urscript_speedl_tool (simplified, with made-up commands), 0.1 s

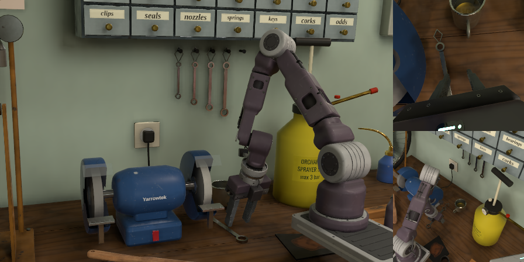R 130 530 1197, -17 94 28, 87 0 50, 49. Camera 555, 1 23 97, 100 -3 0

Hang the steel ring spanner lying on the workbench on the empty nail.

speedl(in_tool([0.010, -0.026, -0.031, -0.01, 0.04, 0.00]), a=5)
rq_move(81)
